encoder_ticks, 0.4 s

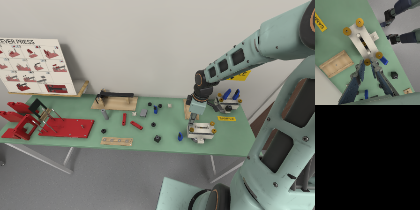R joints 10 25 28 124 -20 35 -55, 411 96 121, 0 0 -100, -100 6 0, 20. Torso joints 430. Base. Camera -7 157 711, 61 18 -77, 29 -96 0
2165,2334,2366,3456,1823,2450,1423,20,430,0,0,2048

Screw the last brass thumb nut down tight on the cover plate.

2028,2313,2209,3455,1935,2435,1953,17,430,0,0,2048
